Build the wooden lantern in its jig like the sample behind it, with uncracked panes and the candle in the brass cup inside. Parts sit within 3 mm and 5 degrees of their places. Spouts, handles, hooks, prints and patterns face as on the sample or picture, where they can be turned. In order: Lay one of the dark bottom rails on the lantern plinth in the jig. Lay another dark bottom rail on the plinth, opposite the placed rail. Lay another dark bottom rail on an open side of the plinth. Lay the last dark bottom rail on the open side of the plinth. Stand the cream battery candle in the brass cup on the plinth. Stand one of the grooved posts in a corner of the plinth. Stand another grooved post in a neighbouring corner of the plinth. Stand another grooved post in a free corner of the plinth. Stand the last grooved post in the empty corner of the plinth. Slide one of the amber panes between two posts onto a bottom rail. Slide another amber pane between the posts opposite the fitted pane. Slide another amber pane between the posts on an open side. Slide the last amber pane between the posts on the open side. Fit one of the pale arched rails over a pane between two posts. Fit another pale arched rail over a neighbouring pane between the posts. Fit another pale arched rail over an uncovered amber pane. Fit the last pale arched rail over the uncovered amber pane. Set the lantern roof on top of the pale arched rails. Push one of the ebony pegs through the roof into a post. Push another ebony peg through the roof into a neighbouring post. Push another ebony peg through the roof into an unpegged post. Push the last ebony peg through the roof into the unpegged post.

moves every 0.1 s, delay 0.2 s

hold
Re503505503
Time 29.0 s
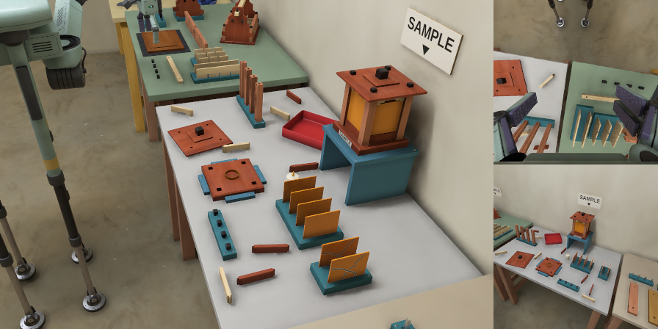C536 R415650647500600500455500589120e338621681

Re509511507
hold
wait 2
B501499500
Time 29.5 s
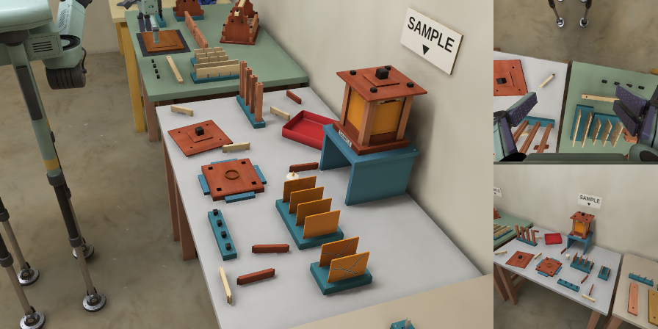C536 R415650647500600500455500589120e340624683

B503495498
B507489495
B511482493
B515476491
B518472489
B520468487
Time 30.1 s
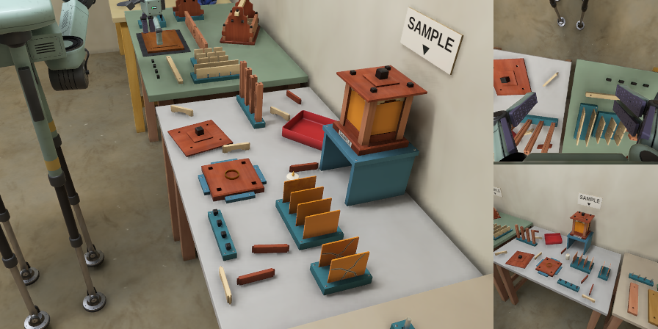C536 R422650642500600500456500590120e349624678

B522464486
B524460484
B526459484
B526459484
B525459484
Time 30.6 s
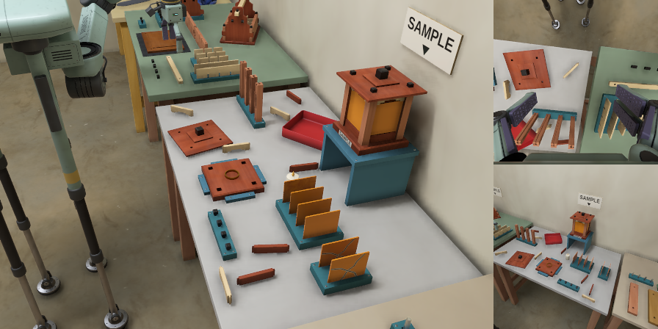C536 R444650624500600500461500592120e375624663

B525459483
B524461484
B523464486
B520468488
B517473489
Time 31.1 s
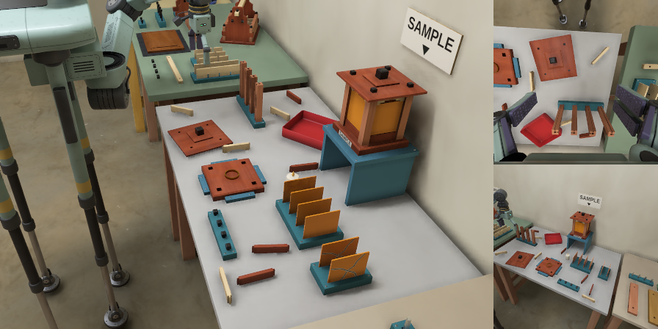C536 R469650601500600500466500594120e401624645

B513478491
B510483493
B507489496
hold
hold
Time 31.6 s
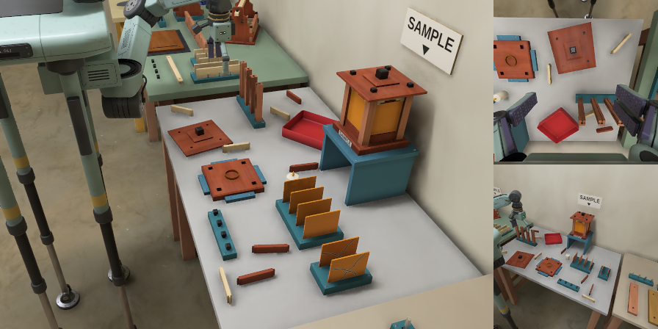C536 R482650588500600500470500595120e414624635

hold
hold
hold
hold
hold
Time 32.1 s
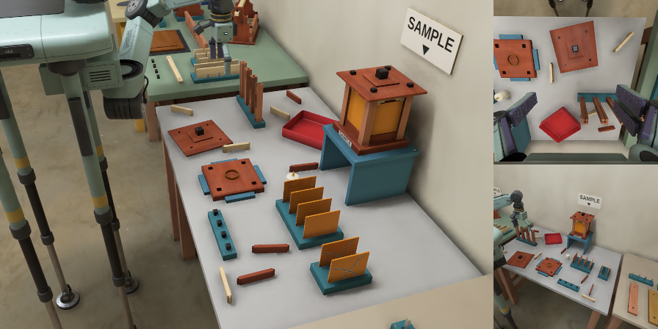C536 R482650587500600500470500595120e414624635

R501502499500500500460
R505506496500500500460
R514513489500501500460
R524519481500501500460
R535527472500501500460
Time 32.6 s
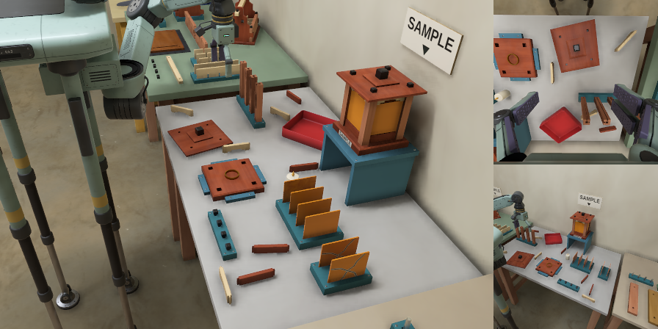C536 R485652585500600500470500595108e417624635

R542532466500501500460e546496488
R546536463500502499460e554504487
R548538462500502499460e562519487
R547539462500502499460
R548539461500502499462
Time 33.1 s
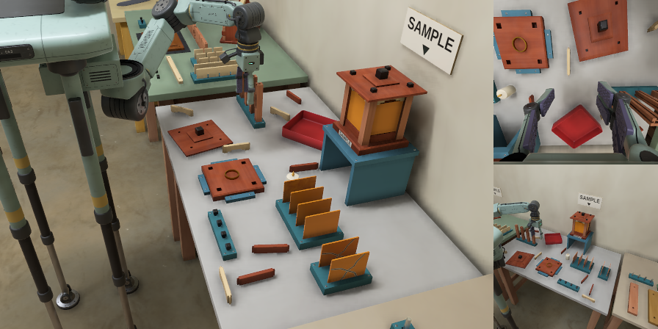C536 R507670568499600500473499596063e444626629

R547538462
R546537463499501498500
R546537463499502498500e544517468
R545535464500502499500e541516464
R539529469500502499500e534516467
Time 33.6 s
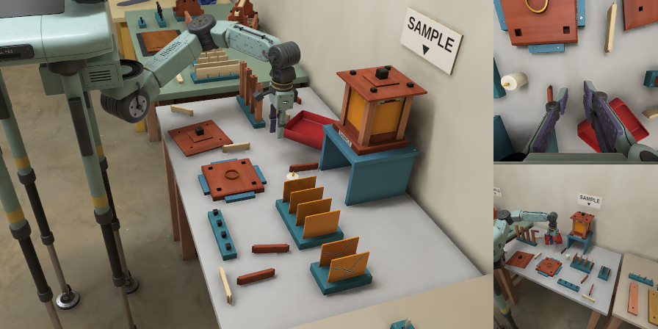C536 R532690548499600500476500597025e472636614

R531524475e525515474
R518515486
R509509494
hold
hold
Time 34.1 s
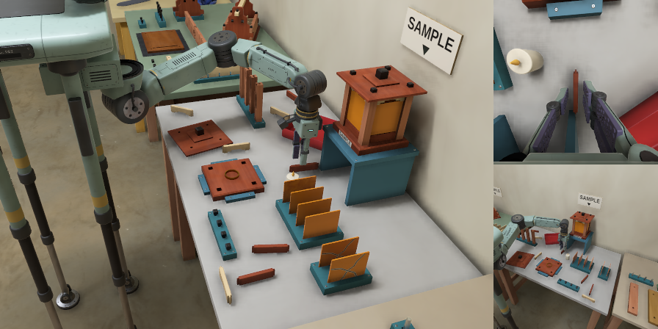C536 R546701537499600500478499597025e484642602

hold
hold
R499508501
R497515502
R498517502500501500500
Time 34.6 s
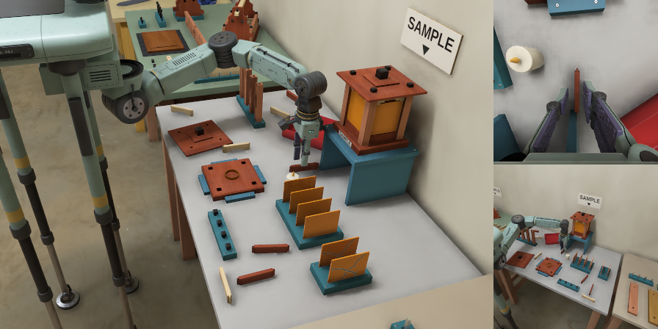C536 R546703537500600500478500597025e484643603

R499515501
R500509500
hold
hold
R500500499500500500475
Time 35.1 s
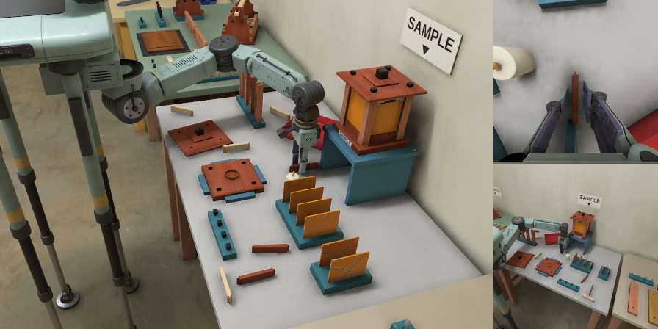C536 R546709538500600500478500598025e484646604

hold
R500500500
hold
hold
hold
hold
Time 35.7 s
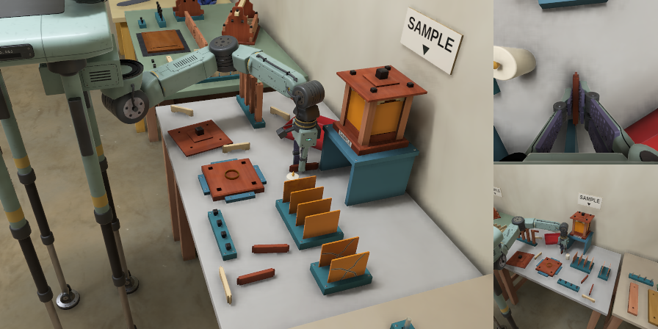C536 R546709538500600500478500598009e484646604

hold
hold
hold
R500493500
R500484500e498488498
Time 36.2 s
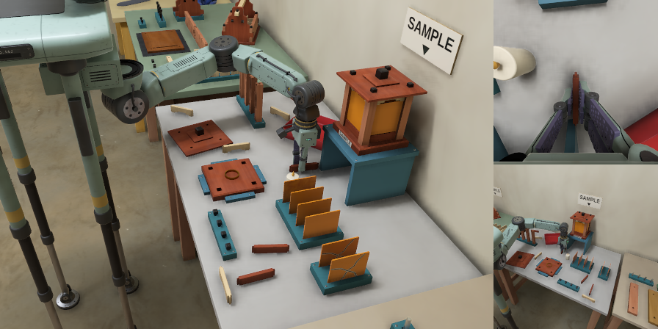C536 R546709538500600500478500598009e484646604

R499470500
R497459500
R490452500500499500500
R482447499e488472501
R473446499500499501500e484469503
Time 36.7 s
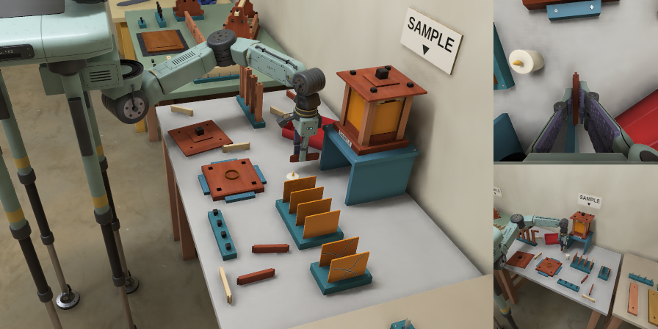C536 R545694537500600500478500598009e482638603

R466451499500499501500e482473506
R462463499500498501500e481479510
R460479499e486494513
R461501499500498501500e492511517
R461518499
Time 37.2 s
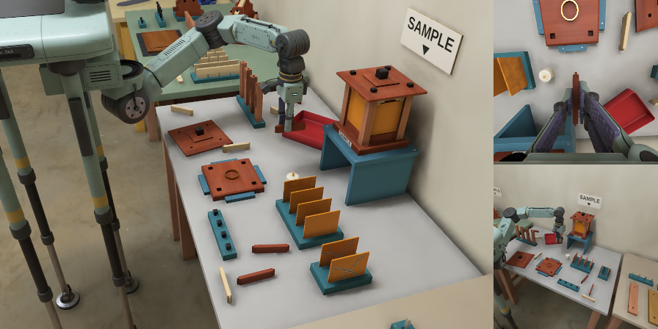C536 R528670537501600500476500597009e473626608

R462528499500498501500
R461532498
R461534498500498501500
R461534499e490509514
R462532499499499501500e489507513
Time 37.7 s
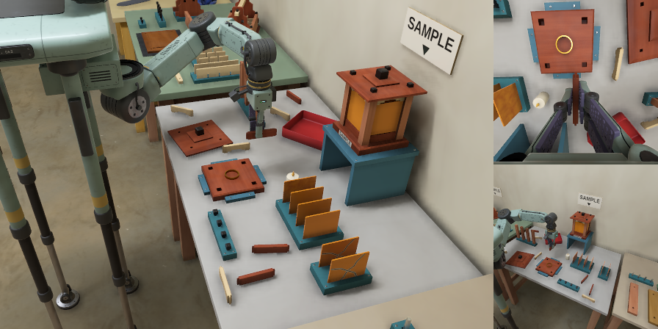C536 R507681536501600500473500596009e467633617

R462532499499499501500
R469527499500498500500
R477522499
R486516499
R495509500
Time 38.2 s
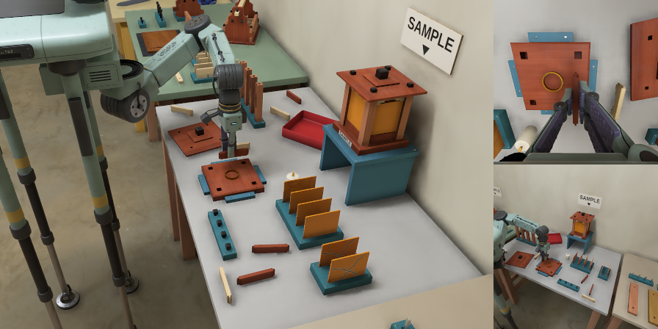C536 R488698535501600500470500595009e463636622

R499504500
hold
hold
R500502500500500501500
R500504499
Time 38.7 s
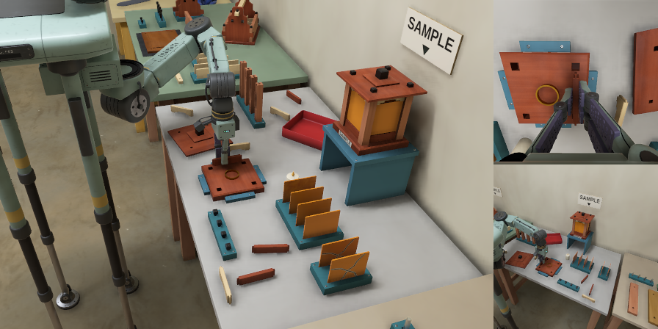C536 R485701535500600500470500595009e463637622

R500505499
R500505500499500500500
hold
hold
hold
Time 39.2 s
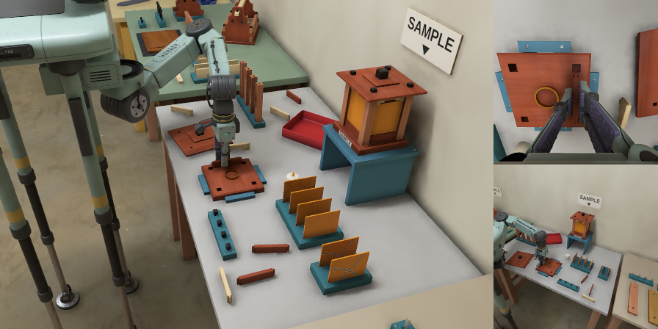C536 R485703535499600499470501595009e464639623

R500500500500500500512
hold
hold
hold
hold
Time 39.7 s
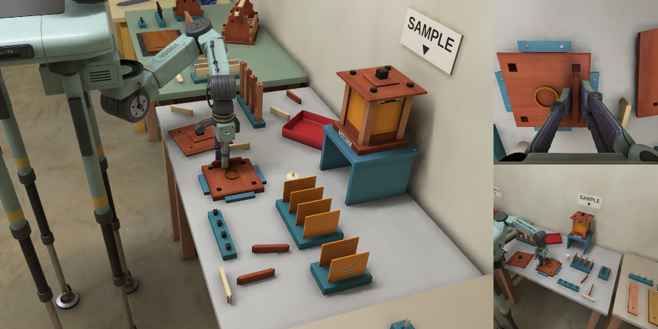C536 R485703535499600499470501595021e464639623

hold
R500493500
R501485499500500500504
R503480494
R505480485500501500500
R511488471501503500500e524487473
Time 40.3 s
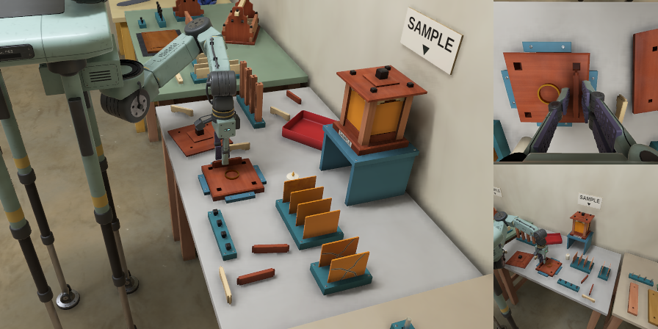C536 R486698534500600499470501595025e464637622

R517496458501504500500e539500462
R520500449500504500500e545512454
R522501445499504500500
R522502443500505500500
R522504442500505499500
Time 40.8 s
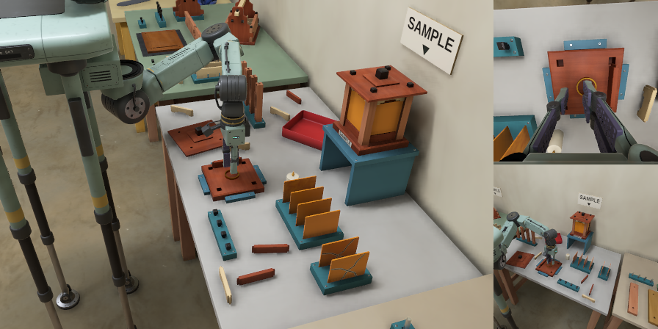C536 R495695511499600500476500597025e483637600

R523506441499505499500e524502443
R523507443499505499500e518502445
R523507442499505499500e515506443
R523508441499505499500e511508442
R523508442499505499500
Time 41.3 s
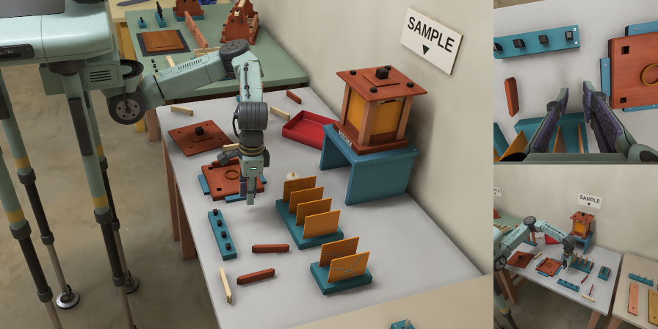C536 R507698480499600501485499599025e496639569

R522508444499505498500
R519507454499504498500
R515506464499503499500e497506463
R509504480
R505502492499501499500
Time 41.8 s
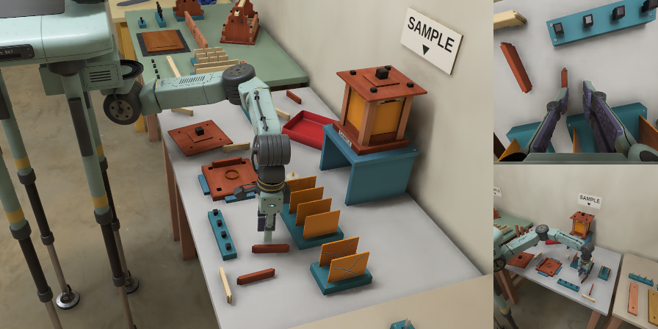C536 R518702453499600501493499600025e498644540

R503501498
hold
hold
hold
R499507501
R499513501
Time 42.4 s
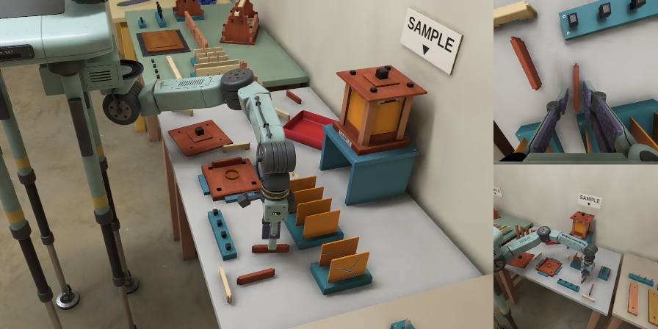C536 R519702451500600500494500600025e498645538

R500516501
R500514500
hold
R500502500
R500500500500500500475
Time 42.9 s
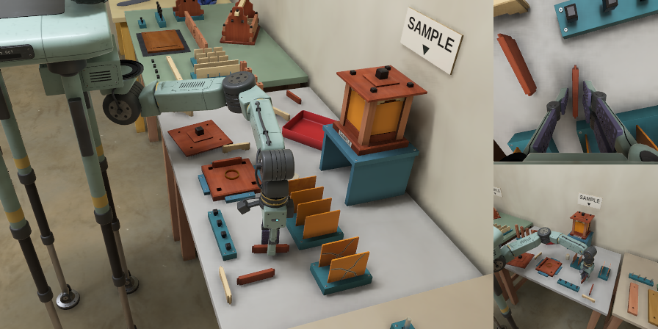C536 R519709451500600500494500600025e498648539

hold
hold
hold
hold
hold
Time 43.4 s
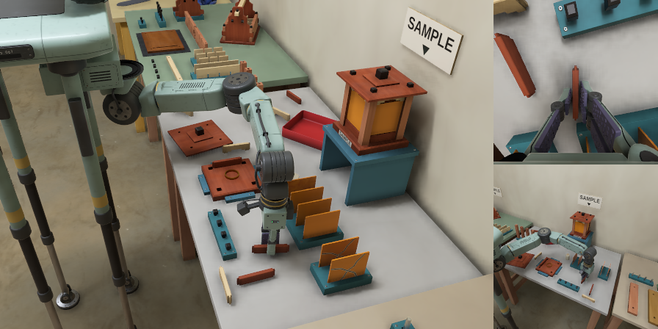C536 R519709451500600500494500600010e498648539

hold
hold
hold
hold
R499492502500499500500
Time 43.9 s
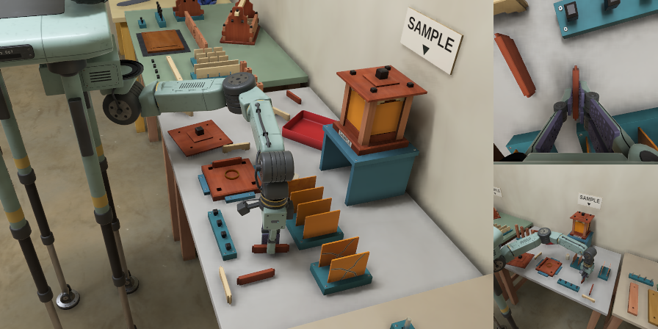C536 R519709451500600500494500600009e498648539

R498483507
R493477520500498500500e500484521
R487479533500496500500e500482535
R482486548500494500500e500486550
R479496557500493501500e497490560
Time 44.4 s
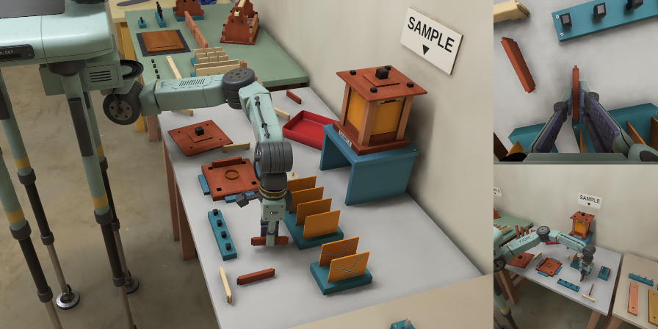C536 R517701457500600500491500600009e498642548

R478500562500493501500e493492563
R476501564501493501500e488494563
R476501563501492502500e484497560
R477502562501492502500e479497560
R480503553501494501500
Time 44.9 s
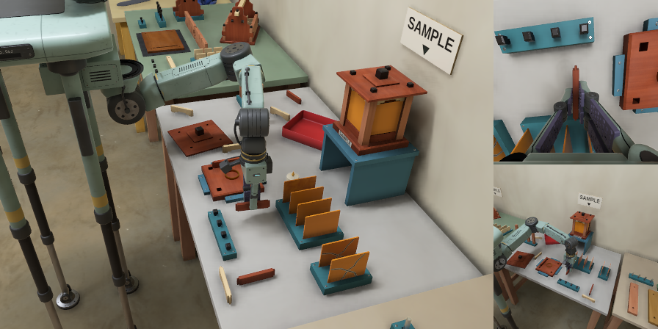C536 R505699488501600499479501598009e493638582

R484504542501495501500
R490504525
R496503511
hold
hold
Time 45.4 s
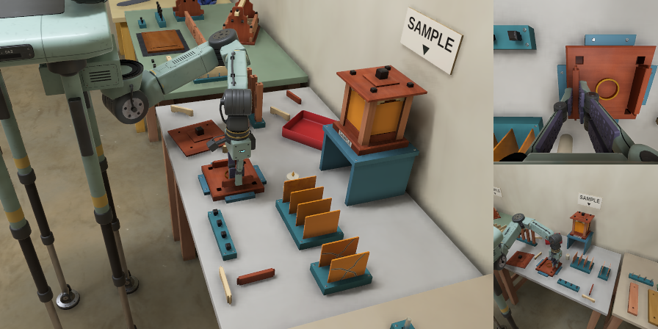C536 R496701510500600499470500595009e485639600

R500500500
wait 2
R500503501
R500505501500499500500
R500505500
R500505500
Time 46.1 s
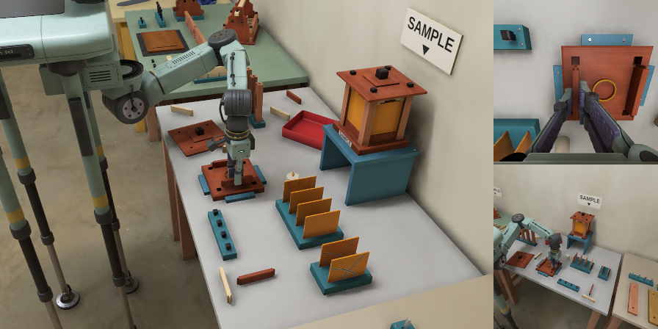C536 R496702510499600500470500595009e485639600

hold
hold
R500501500500500500512
hold
hold
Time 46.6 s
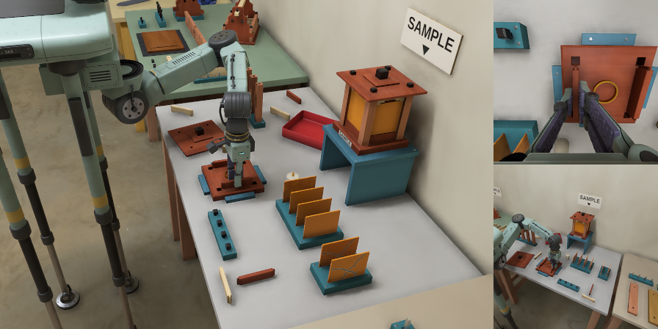C536 R496703510500600500469500595009e485640600

hold
hold
hold
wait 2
R500491500
R500483498500500500504
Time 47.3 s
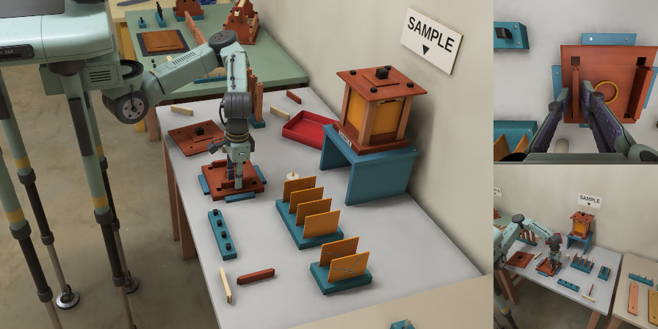C536 R496704510500600500469500595021e485640600

R501479492e501489492
R503481482e505486482
R506489465
R508497450
R509502441
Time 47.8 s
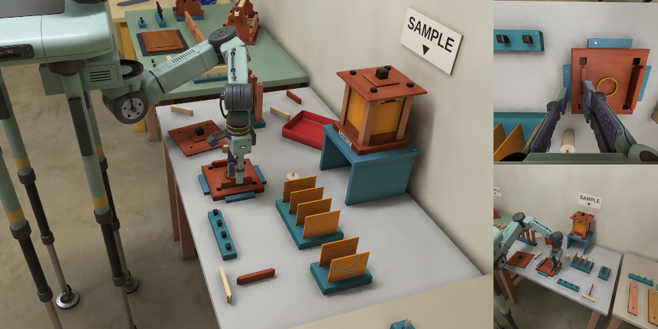C536 R497695502500600500469500595025e488635592

R509503436e518501438
R510505436499499499500e513502436
R510506436e508504438
R510508434499499499500e504508436
R510508434e500511435
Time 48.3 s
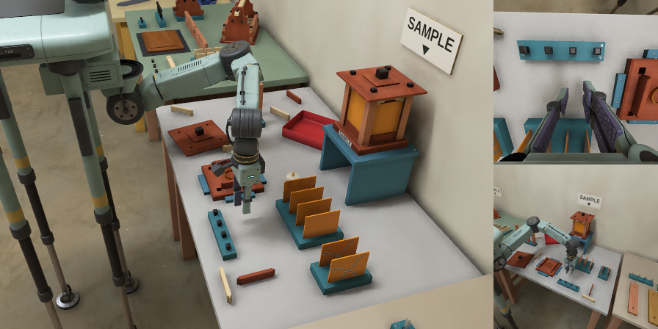C536 R503697469499600500468499595025e496636558

R510509435e495512435
R510509437e490514436
R509508447e487513445
R507507458499499499500e486510456
R505505474
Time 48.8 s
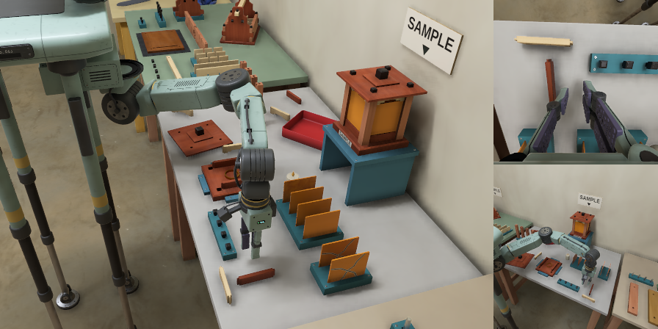C536 R508701435499600501468499595025e493643524

R503503489
R502502497
hold
hold
hold
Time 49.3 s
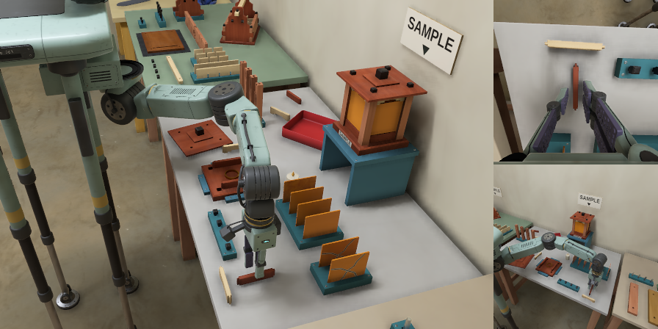C536 R510702428500600500467500594025e490645516

R500507501
R500513501
R500516500
R500514500500501500500
R500508500
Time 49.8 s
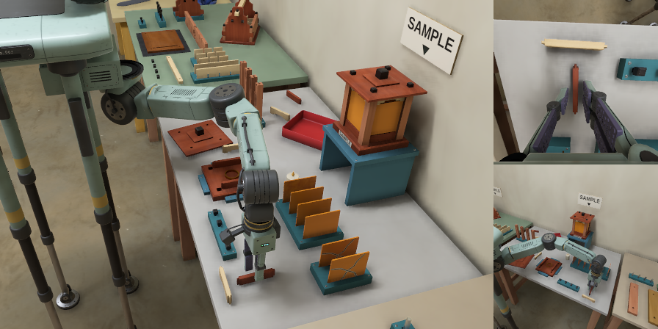C536 R510707428500600500467500594025e491647517

hold
hold
R500500500500500500475
hold
hold
hold
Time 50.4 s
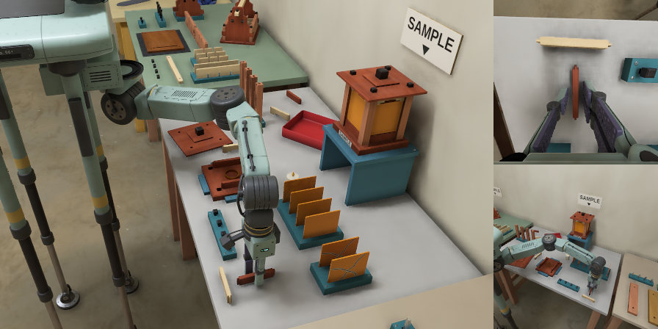C536 R510709428500600500468500595021e491648517

hold
hold
hold
hold
hold
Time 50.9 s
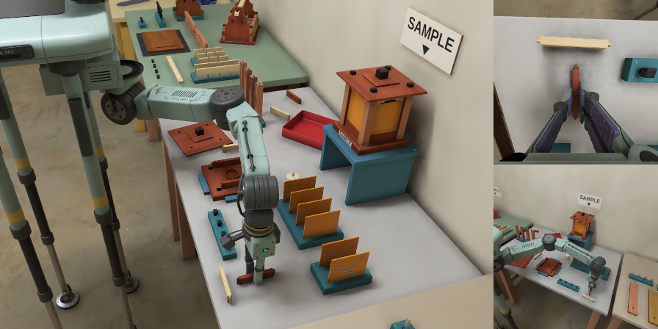C536 R510709428500600500468500595009e491648517

hold
R500492502
R499482506500502500500
R499469518500508500500e504482518
R499462531500515500500e507477532
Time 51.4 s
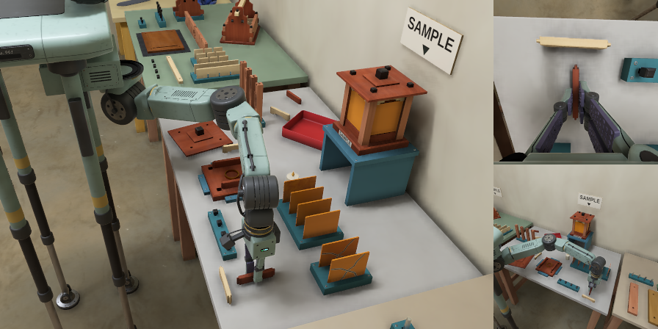C536 R510706429500600500468500595009e492646518

R499467547500522500500e510477547
R498479557501526501500
R498489562501529501500
R498497563501530501500e507499562
R498500564501530501500e503502562
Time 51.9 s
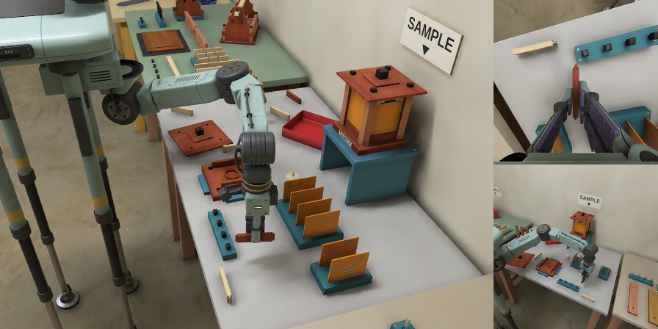C536 R508691451501600499504501600009e496638544

R498500564501529501500e499505561
R498501563501529501500e495508559
R497501563501529501500e491510558
R497501564501530501500e486510559
R498500564501530500500
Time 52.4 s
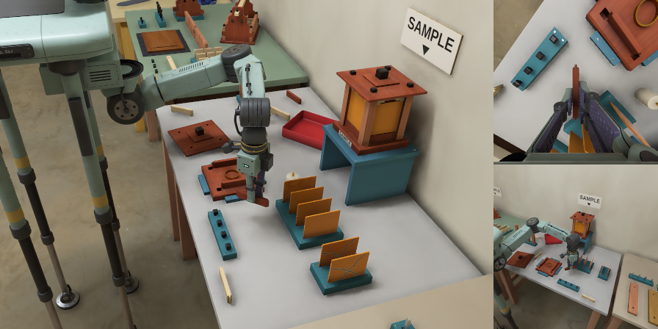C536 R507691485501600499556500583009e495640578

R498500564501530500500
R498501560501528501500e474508551
R498503552501524501500e471497544
R498505539501518501500e477500532
R499515523501511500500e488510519
